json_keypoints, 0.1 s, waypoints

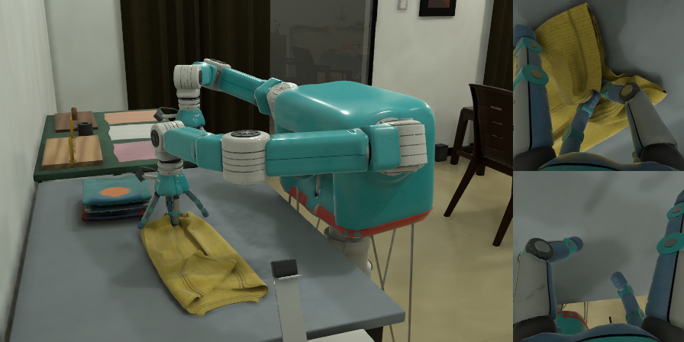R 343 -314 124, 0 1 -100, -85 -52 0, 48, tips 0 -31 123, 90 0 114, 0 31 123, -97 0 108. L 458 -70 24, 0 0 -100, 4 -100 0, 0, tips 0 7 123, 81 0 120, 0 -6 123, -83 0 118. Base. Camera 713 1120 539, -35 -88 -31, -93 37 0
{"right": {"points": [343.5, -314.4, 244.1, 372.3, -295.9, 124.1, 314.0, -331.7, 124.1], "thumb": [0.0, -30.9, 123.0], "index": [89.9, 0.0, 113.9], "middle": [0.0, 30.9, 122.9], "ring": [-96.6, 0.0, 108.1]}, "left": {"points": [458.4, -69.4, 143.5, 458.5, -79.6, 23.6, 457.7, -59.7, 23.5], "thumb": [0.0, 6.8, 123.4], "index": [81.2, 0.0, 119.9], "middle": [0.0, -6.3, 123.1], "ring": [-83.2, 0.0, 118.2]}, "base": [0.0, 0.0, 0.000]}

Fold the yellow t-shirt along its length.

{"right": {"points": [343.6, -313.6, 243.5, 372.2, -295.2, 123.5, 314.2, -330.8, 123.5], "thumb": [0.0, -31.1, 123.1], "index": [94.0, 0.0, 110.2], "middle": [0.0, 30.5, 123.0], "ring": [-95.9, 0.0, 108.6]}, "left": {"points": [457.2, -58.9, 168.5, 457.6, -68.5, 48.5, 456.7, -48.5, 48.6], "thumb": [0.0, -23.3, 97.8], "index": [85.4, 0.0, 116.8], "middle": [0.0, 32.3, 83.6], "ring": [-80.3, 0.0, 119.9]}, "base": [-0.1, 0.0, 0.000]}
